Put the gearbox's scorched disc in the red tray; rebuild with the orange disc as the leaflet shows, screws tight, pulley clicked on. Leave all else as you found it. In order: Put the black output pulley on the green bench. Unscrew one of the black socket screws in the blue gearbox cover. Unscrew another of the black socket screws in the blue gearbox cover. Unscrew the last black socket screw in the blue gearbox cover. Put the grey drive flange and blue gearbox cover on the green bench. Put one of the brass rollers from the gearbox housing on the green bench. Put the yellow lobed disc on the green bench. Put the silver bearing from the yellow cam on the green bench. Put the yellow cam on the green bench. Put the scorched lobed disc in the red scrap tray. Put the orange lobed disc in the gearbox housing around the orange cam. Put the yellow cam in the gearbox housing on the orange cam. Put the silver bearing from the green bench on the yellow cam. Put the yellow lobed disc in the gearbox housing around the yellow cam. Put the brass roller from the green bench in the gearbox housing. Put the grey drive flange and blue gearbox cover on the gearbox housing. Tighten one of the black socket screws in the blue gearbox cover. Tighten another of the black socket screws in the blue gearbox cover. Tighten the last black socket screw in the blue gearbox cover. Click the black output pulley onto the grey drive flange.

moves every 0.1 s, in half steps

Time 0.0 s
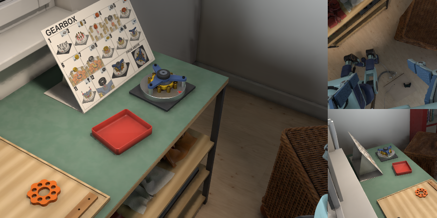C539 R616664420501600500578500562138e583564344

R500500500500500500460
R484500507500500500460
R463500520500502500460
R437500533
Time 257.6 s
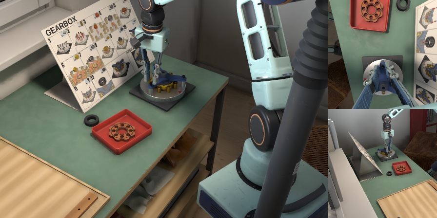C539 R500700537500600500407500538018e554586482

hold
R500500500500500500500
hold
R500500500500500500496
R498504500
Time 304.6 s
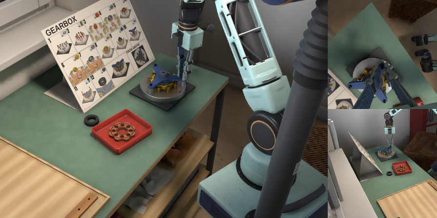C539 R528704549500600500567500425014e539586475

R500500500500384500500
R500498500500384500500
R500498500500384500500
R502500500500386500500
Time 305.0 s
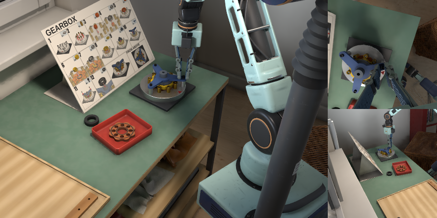C539 R528703549500600500600500504014e546585477

R502502498500386500500
R500500498500386500500
R500500500500386500500
R500500500500384500500
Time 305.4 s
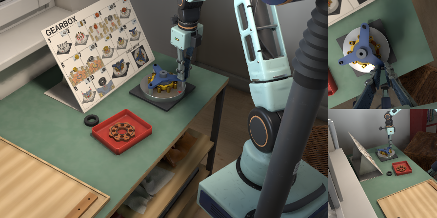C539 R528704549500600500562500579014e553585480

R500500500500384500500
R500500500500386502500
R500500500500388502500
R500500500500386500500
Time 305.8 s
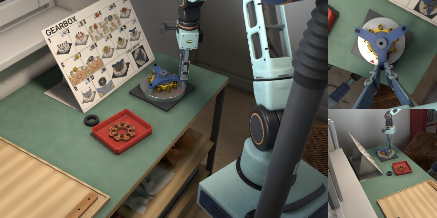C539 R528704549500600500479500598014e559585482

R500500500500386500500
R500500500500386500500
R500500500500386500500
R500500500500396500500
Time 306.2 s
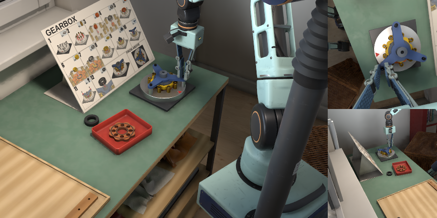C539 R528703549500600500411501546014e566587485

R500500500500440500500
R500500500500480500485
hold
hold
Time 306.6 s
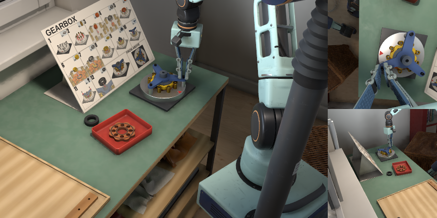C539 R528704549501600500402501520009e568587486

R500500500
R500500500500512502500
R500500500500554502500
R500500500500596500500
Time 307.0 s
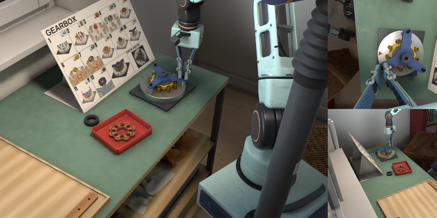C539 R528704549500600500404500530008e567587485

R498500500500612498500
R498500500500614498500
R500500500500614500500
R500500500500614500500
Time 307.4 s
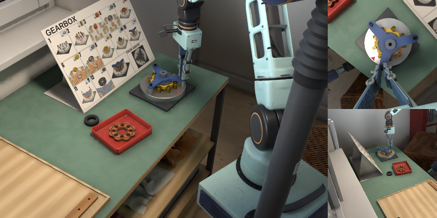C539 R528704549500600500468500595008e560585482

R500500500500616500500
R500500500500614500500
R500500500498614500500
R498500500498614500500
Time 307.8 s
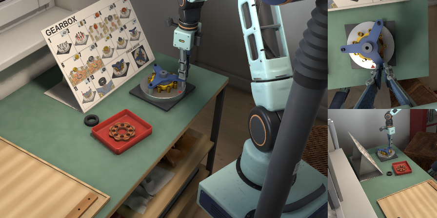C539 R528704549499600500552500585008e554585480

R498500500498614498500
R498500500500614498500
R498500498500614500500
R498500498500614500500
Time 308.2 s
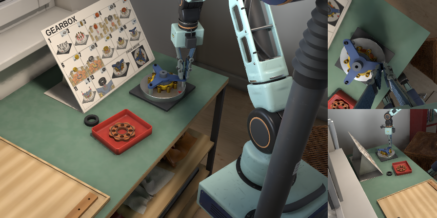C539 R528704549500600500599500515008e547585478

R498500500500614500500
R498500500500614500500
R498500500500616500500
R498500500500616500500
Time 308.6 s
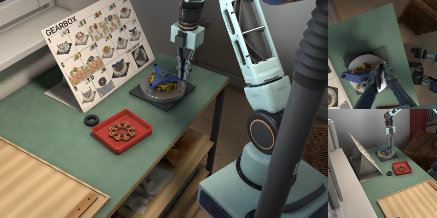C539 R529704549500600500575500434008e540586475

R498500500500616502500
R496500500500614502500
R496500500498614500500
R496500500498614500500
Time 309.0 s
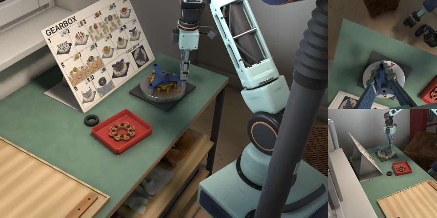C539 R529704549500600500508500400008e534588473

R496500500500614500500
R496500500500604500500
R496500500500560500500
R496500502500520500500
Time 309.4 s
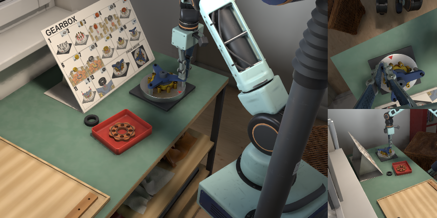C539 R529704549500600500434500425008e528591471

hold
hold
R500500500500500500500
hold
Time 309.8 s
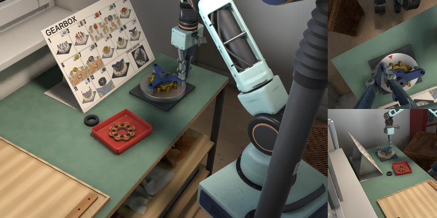C539 R529704549500600500432500427008e527591471

hold
hold
R500500500500498500514
R500500500500500500506
hold
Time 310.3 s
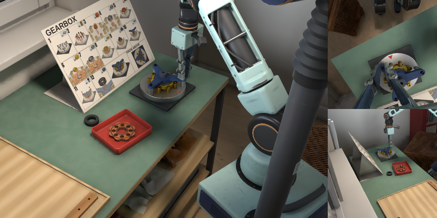C539 R529704549500600500432500427014e528591471

hold
R500500500500494500500
R498500500500454500500
R498500500502410502500
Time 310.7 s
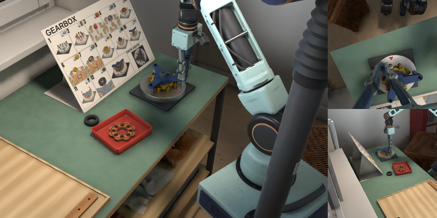C539 R528704549500600500451500413014e529591472

R500500500502390502500
R500500500500384500500
R498500502500384500500
R500500500500386500500
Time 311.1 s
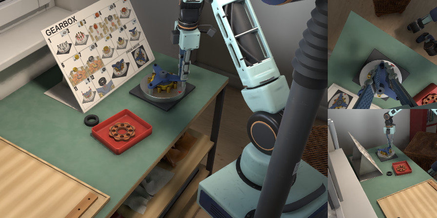C539 R528704549500600500536500407014e536588474

R502498498502386500500
R500500500502386500500
R500500500500386500500
R500500500500386500500
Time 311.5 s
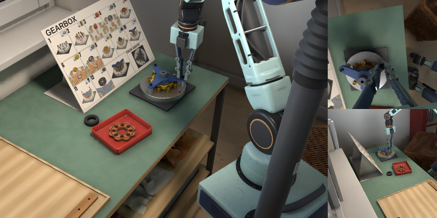C539 R528704549500600500595500468014e543586476

R500498500500386500500
R500500500500386500500
R500500500500386500500
R500500500500386500500
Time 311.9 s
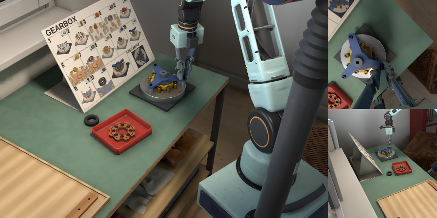C539 R528704549500600500586500552014e550585478

R500500500500386500500
R500500500500386500500
R500500500500386500500
R500500500500386500500
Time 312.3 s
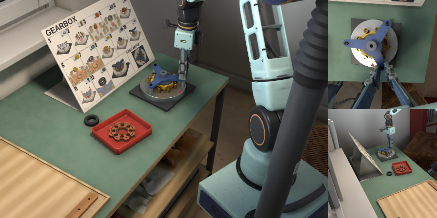C539 R528704549500600500516500599014e556585481

R502500500500386500500
R502500498500386500500
R500502498500384500500
R500500500500386500500
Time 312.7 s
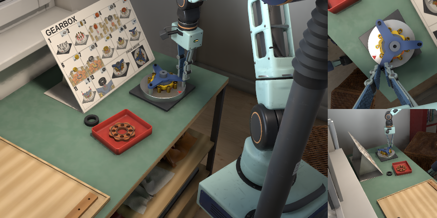C539 R528704549500600500434500576014e562586483

R500500500500386500500
R500500500500390500500
R500500500500428500500
R500500500500476500485
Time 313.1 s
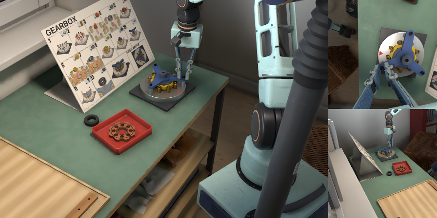C539 R528703549500600500402500521014e568587486

R500500500
hold
R500500500500500502500
R500500500500506502500
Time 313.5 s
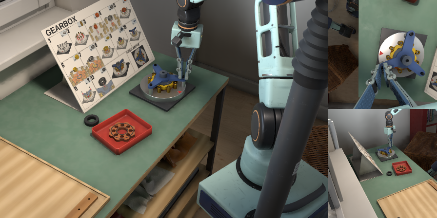C539 R528704549500600500402500521008e568587486

R500500500500544500500
R498500500500588500500
R498500500500610500500
R500500500498614500500
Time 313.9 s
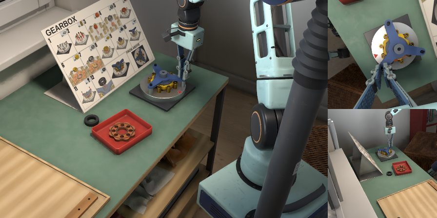C539 R528704549500600500436500577008e564586484

R500500500498614500500
R500500500500614498500
R500500500500614498500
R500500500500614500500
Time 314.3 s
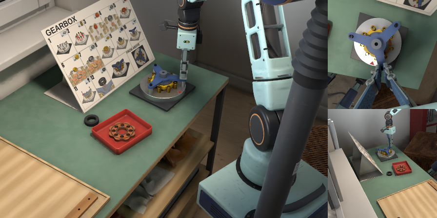C539 R528704549500600500518500598008e557585481

R500500500500614500500
R500500500498616500500
R500500498498614500500
R500500498500612500500
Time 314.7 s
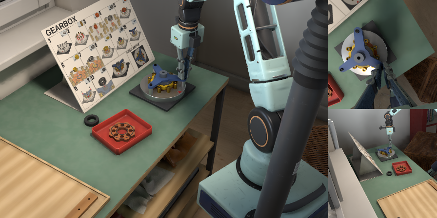C539 R528704549500600500587500550008e551585479

R498500498500614500500
R498500498498616500500
R498500498498616500500
R498500498498612500500
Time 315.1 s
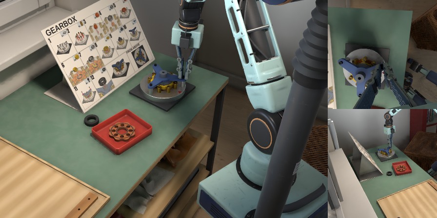C539 R529704549500600500597500476008e545585477

R498500498498614500500
R496500498498614500500
R496500498500614500500
R496500498500614500500
